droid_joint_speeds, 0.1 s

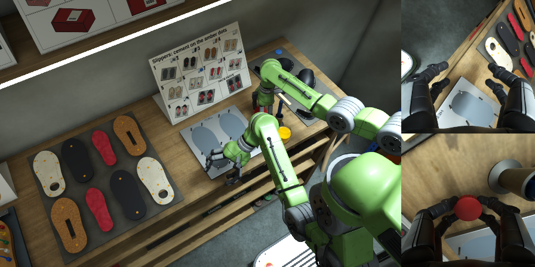R joints -13 32 24 36 37 -113 -109, 626 -68 24, 1 0 -100, -94 35 -1, 33, tips 19 -24 146, 18 24 146, -18 25 146, -18 -25 146. L joints -12 -36 78 65 91 136 -9, 437 275 118, 7 58 -81, 73 53 44, 73, tips 18 45 147, 18 -45 147, -18 -45 147, -18 44 147. Torso joints 757. Base. Camera 9 599 1192, 47 -28 -84, -52 -86 0

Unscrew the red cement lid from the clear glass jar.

[0.00, -0.01, 0.01, 0.00, 0.00, 0.00, 0.00, 0.86, 0.000, 0.000, 0.000, 0.000, 0.000, 0.000, 0.000, 0.000, 0.000, 0.000, 0.000, -0.010, 0.69, 0.25, 0.18, -0.14, 0.21, 0.48, -0.06, 0.42, 0.000, 0.000, 0.000, 0.000, 0.000, 0.000, 0.000, 0.000, 0.000, 0.000, 0.000, 0.000, 0.000, 0.000, 0.000, 0.00]
